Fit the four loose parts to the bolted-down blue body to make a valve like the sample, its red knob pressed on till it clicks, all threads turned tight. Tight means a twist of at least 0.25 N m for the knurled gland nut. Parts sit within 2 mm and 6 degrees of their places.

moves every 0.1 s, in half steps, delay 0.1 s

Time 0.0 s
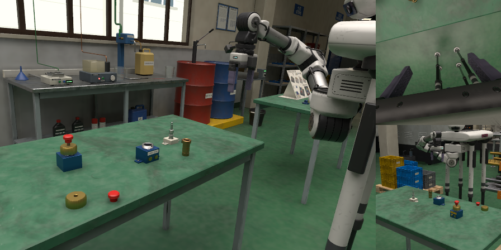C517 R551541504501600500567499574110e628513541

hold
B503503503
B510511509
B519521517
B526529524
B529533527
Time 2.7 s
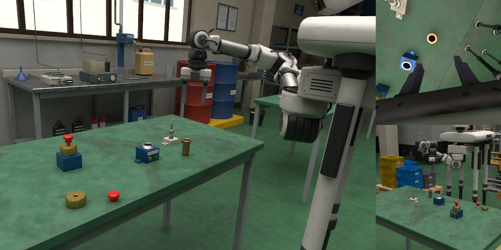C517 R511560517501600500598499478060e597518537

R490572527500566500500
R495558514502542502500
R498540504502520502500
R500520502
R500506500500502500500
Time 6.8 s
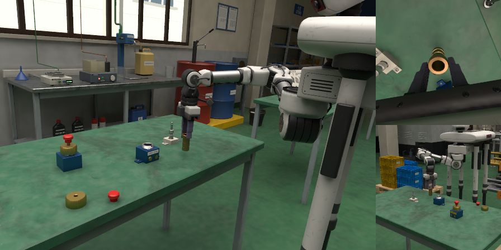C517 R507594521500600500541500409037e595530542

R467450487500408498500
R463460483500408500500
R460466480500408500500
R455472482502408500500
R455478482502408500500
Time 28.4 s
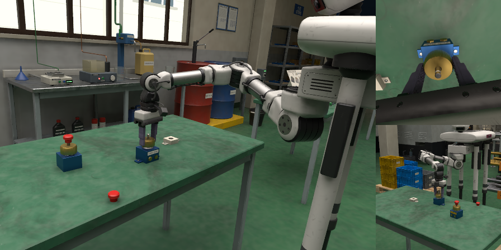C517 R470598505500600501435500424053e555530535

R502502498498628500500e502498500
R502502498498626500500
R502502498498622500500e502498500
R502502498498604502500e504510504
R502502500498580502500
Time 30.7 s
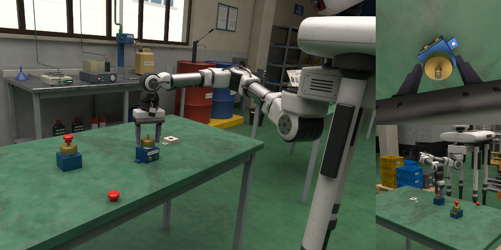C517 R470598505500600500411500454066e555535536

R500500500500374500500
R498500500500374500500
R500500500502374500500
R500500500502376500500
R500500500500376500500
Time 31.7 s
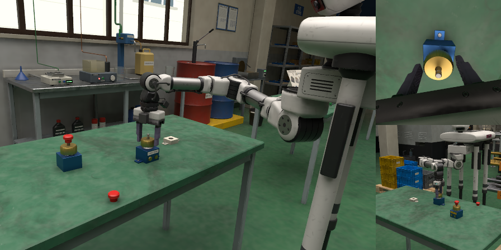C517 R470598505500600500594500467066e554544538

R500500500500374500500
R500500500502374500500
R500500500502374500500
R500500500500374500500
R500500500500402500460
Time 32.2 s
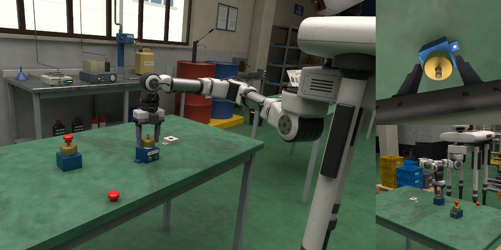C517 R470598505500600500572500570066e554547538

R500500500500450500460
R500500500500486500460
R500500500500498500500
R500500500500500500460
R500500500500500500490
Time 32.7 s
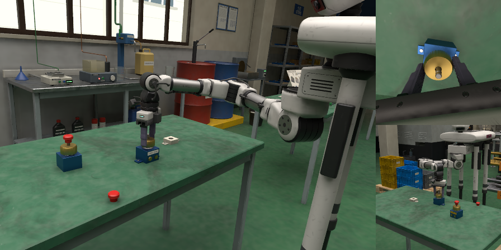C517 R470598505500600500534500594054e554548538

R500500500500528500490
R500500500500574500490e500498500
R500500500500612500500
R500500500500624500500
R500500500500626500500
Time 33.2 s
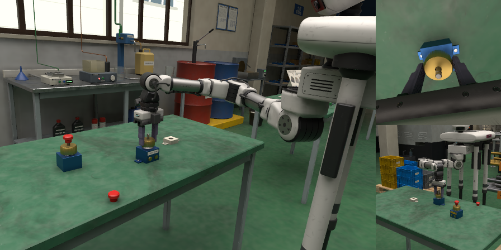C517 R470598505500600500571500570053e554547538

R500500500498626500500
R500500500498626500500
R500500500498626500500
R500500500500628500500
R500500500500628500500e498490498
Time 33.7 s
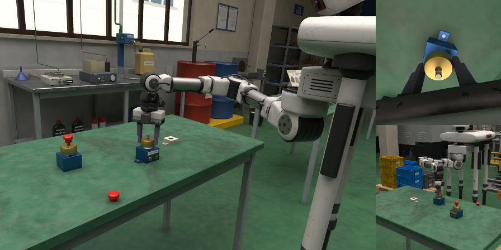C517 R470598505500600500597500478053e554544538

R500500500500626500500
R500500500500626500500
R500500500498626500500
R500500500498626500500
R500500500498626500500
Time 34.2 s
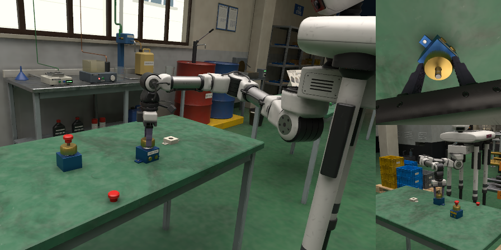C517 R470598505500600500522500402053e555540537

R500500500498628500500
R500500500498628500500
R500500500498626500500
R500500500498626500500
R500500500498626502500
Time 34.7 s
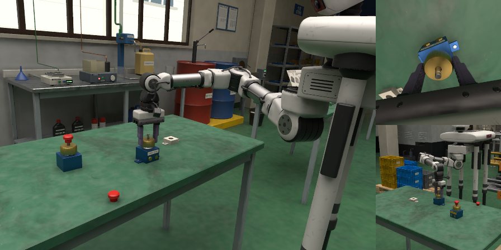C517 R470598505501600500415501447053e555535536

R500500500500628502500
R500500500500626500500e503480494
R500500500500600500500
R500500500500552500500
hold
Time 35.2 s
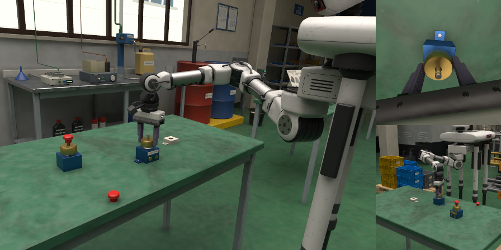C517 R470598505500600500412500548053e555529534

hold
R500500500500500500512
hold
hold
hold
hold
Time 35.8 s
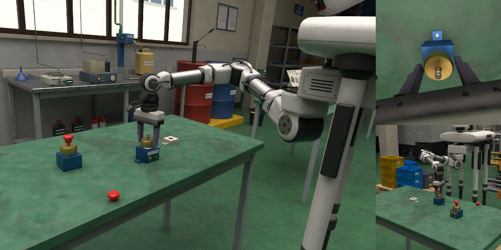C517 R470598505500600500415500553062e555529534

hold
R500500500500492500500
R500500500500450500500
R500500500500404500500
R500500502500380502500
R500500502500376502500
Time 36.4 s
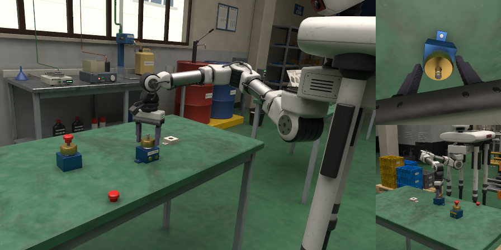C517 R470598505500600500403500523065e555531535

R500500500502374500500
R500500498502372500500
R500500498500372500500
R500500500500374500500
R500500500502374500500
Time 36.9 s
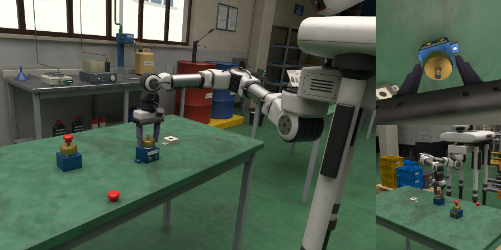C517 R470598505500600500429500430065e555536536

R500500500502374500500e499528506
R500500500500374500500
R500500500500374500500
R500502500500374500500
R500500500500374500500
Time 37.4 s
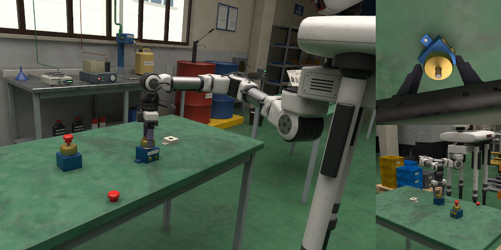C517 R470598505500600500542500409065e555542537

R498500500500374500500
R500500500502372500500
R500500500502372500500
R500500500500374500500
R500500500500374500500
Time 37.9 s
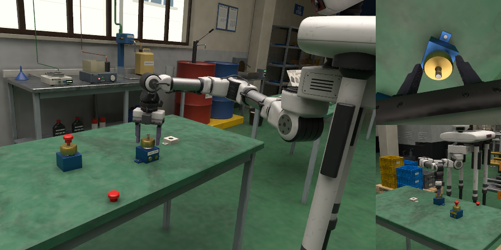C517 R470598505500600500600500499065e554545538

R500500500500374500500
R500500500500374500500
R500500500500382500460e496514500
R500500500500422500460
R500500500500468500460
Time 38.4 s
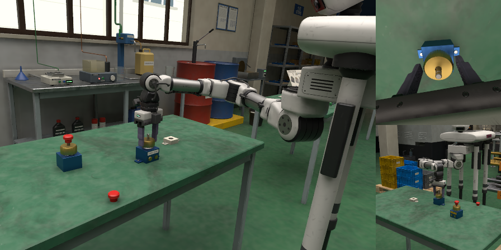C517 R470598505500600500547500588065e554548538

hold
hold
R500500500500502500460
R500500500500510500490
R500500500500550500490
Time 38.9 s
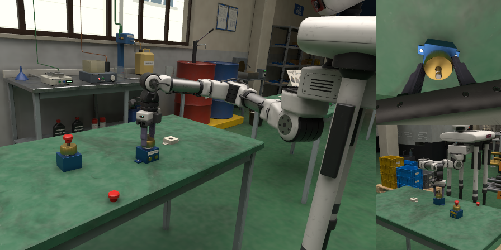C517 R470598505500600500534500594054e554549538

R500500500500594500490
R500500500500620500500
R500500500500626500500
R500500500500628500500
R500500500498626500500
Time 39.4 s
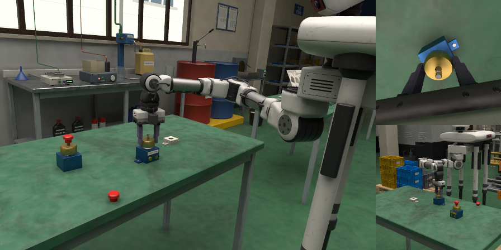C517 R470598505500600500590500543053e554546538

R500500500498626500500e502494500
R500502500500626500500
R500502500500628500500
R500502500500628500500
R500502500498626500500
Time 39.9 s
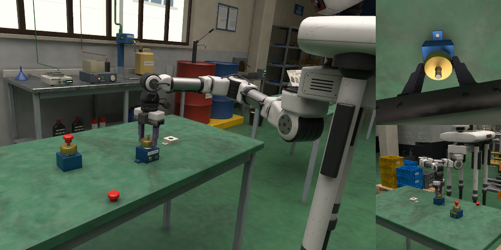C517 R470598505500600500578500438053e554544538

R500502500498626500500
R500502500498626500500
R500502500498626500500
R500502500498626500500
R500502500498628500500
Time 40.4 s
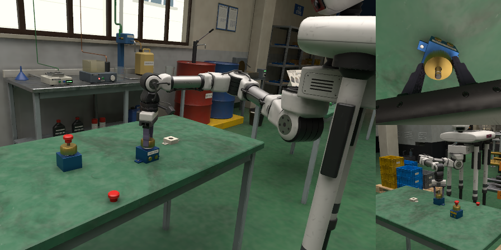C517 R470598505500600501478501402053e555539537

R500502500496628500500
R500502500498626500500
R500502500498626502500
R500502500500626502500e502484496
R500502500500626502500
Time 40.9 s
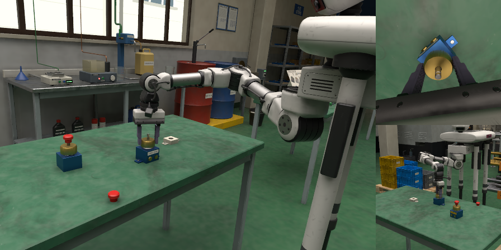C517 R470598505501600500403501477053e555533535

R500502500500618500500
R500500500500578500500
hold
hold
hold
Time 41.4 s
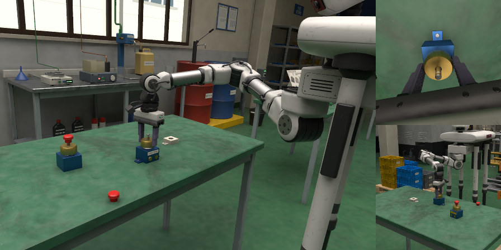C517 R470598505500600500415500553053e555529534

R500500500500500500512
hold
hold
hold
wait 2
R500500500500474502500
